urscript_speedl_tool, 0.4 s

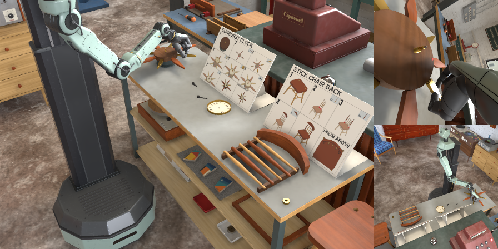R -49 1049 2073, 49 86 -13, 24 1 97, 6, tips 23 38 129, 24 72 130, 8 54 76, -14 51 67. Base. Camera 1105, -3 60 80, 100 5 0

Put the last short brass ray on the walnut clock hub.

speedl(in_tool([0.021, 0.001, -0.012, 0.00, 0.00, 0.00]), a=5)
rq_move(255)
set_thumb([0.000, 0.000, 0.000])
set_index([0.000, 0.000, 0.000])
set_middle([0.000, 0.000, 0.000])
set_ring([0.000, 0.000, 0.000])
set_base([0.000, 0.000, 0.000])
